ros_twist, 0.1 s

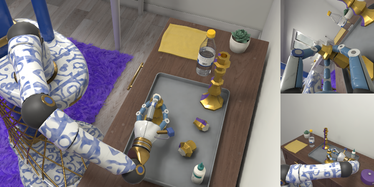R 514 178 931, -43 90 7, -4 6 -100, 36, tips 0 -28 146, 22 11 146, -22 12 146. Base. Camera 939 -371 1835, -42 47 -77, 74 67 0

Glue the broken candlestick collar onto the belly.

twist: {linear: {x: -0.003, y: 0.001, z: -0.021}, angular: {x: 0.00, y: 0.00, z: 0.00}}
gripper: {position: 0.020}
thumb: {thumb_x: 0.000, thumb_y: 0.000, thumb_z: 0.000}
index: {index_x: 0.000, index_y: 0.000, index_z: 0.000}
middle: {middle_x: 0.000, middle_y: 0.000, middle_z: 0.000}
cmd_vel: {linear: {x: 0.000, y: 0.000}, angular: {z: 0.00}}
